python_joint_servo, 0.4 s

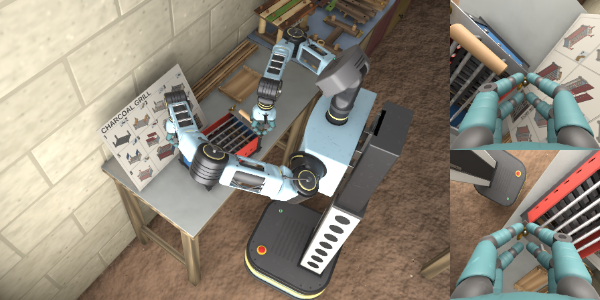R joints 86 30 -81 131 -88 97 -108, 298 -48 955, 0 0 -100, 88 48 0, 3, tips 19 -10 131, 19 10 131, -19 10 131, -19 -10 131. L joints 114 28 -120 82 -67 77 70, 539 152 955, 0 0 -100, 90 43 0, 3, tips 19 10 131, 19 -9 131, -19 -9 131, -19 9 131. Torso joints 660. Base. Camera 27 850 2157, 24 -51 -83, -89 -46 3
right.servo_j([1.507, 0.526, -1.418, 2.280, -1.538, 1.700, -1.893])
right.gripper.move(0.003)
right.move_thumb(0.019, -0.010, 0.131)
right.move_index(0.019, 0.010, 0.131)
right.move_middle(-0.019, 0.010, 0.131)
right.move_ring(-0.019, -0.010, 0.131)
left.servo_j([1.983, 0.496, -2.086, 1.426, -1.161, 1.336, 1.227])
left.gripper.move(0.003)
left.move_thumb(0.019, 0.010, 0.131)
left.move_index(0.019, -0.009, 0.131)
left.move_middle(-0.019, -0.009, 0.131)
left.move_ring(-0.019, 0.009, 0.131)
torso.move(0.660)
base.move(0.000, 0.000, 0.000)

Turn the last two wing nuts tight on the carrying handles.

right.servo_j([1.491, 0.529, -1.437, 2.277, -1.561, 1.687, -0.987])
right.move_thumb(0.019, -0.009, 0.131)
left.servo_j([1.924, 0.511, -2.029, 1.424, -1.221, 1.354, 0.335])
left.move_thumb(0.019, 0.010, 0.132)
torso.move(0.659)
